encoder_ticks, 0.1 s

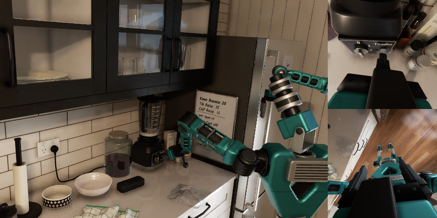R joints 154 8 -101 80 -28 101 -108, 283 21 439, 0 0 -100, 0 -100 0, 94. L joints -58 136 15 89 40 -37 119, 594 485 69, 65 44 -62, 56 -83 0, 0. Torso joints 234. Camera -1004 685 781, 96 -10 -25, -9 -99 6
3797,2137,904,2954,1732,3201,823,94,1383,3600,2220,3062,2498,1630,3405,0,234

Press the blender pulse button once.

3796,2134,903,2951,1732,3202,822,94,1374,3604,2220,3038,2508,1645,3395,1,234
